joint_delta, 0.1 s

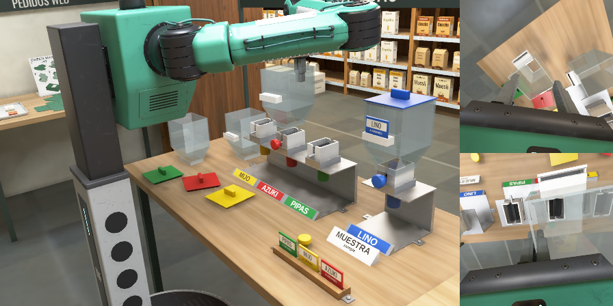R joints 96 39 -88 112 96 -94 69, 524 -137 409, 0 -1 -100, -7 100 -1, 3. L joints 71 89 -70 121 90 -91 -101, 429 473 361, 0 0 -100, 73 -68 1, 60. Torso joints 744. Base. Camera -396 -1209 710, 48 80 -36, 84 -53 -8

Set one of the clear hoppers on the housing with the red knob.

R500485488481500516536498 L501501501501502498501500 T498 B500500500
